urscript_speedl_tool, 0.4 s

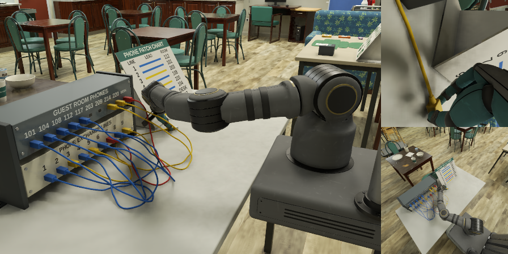R -78 476 1122, 48 84 25, -47 1 89, 5, tips 13 26 104, 14 50 106, 5 37 55. Base. Camera 1312, 0 39 92, 100 0 0

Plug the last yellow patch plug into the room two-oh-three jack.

speedl(in_tool([-0.115, -0.012, -0.051, -0.10, 0.00, -0.15]), a=5)
rq_move(255)
set_thumb([0.000, 0.000, 0.000])
set_index([0.000, 0.000, 0.000])
set_middle([0.000, 0.000, -0.007])
set_base([0.000, 0.000, 0.000])
